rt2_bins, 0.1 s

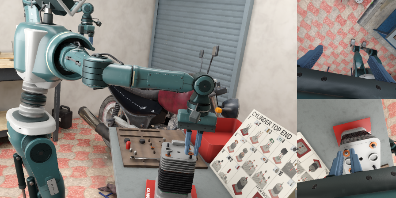R 252 -709 208, 0 0 -100, -81 59 0, 17. L 356 348 372, 0 0 -100, 0 -100 0, 110. Base. Camera -396 -1345 592, 57 78 -26, 82 -56 12

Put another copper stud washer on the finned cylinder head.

0 128 128 127 128 128 128 254 128 128 128 128 128 128 0 128 128 128
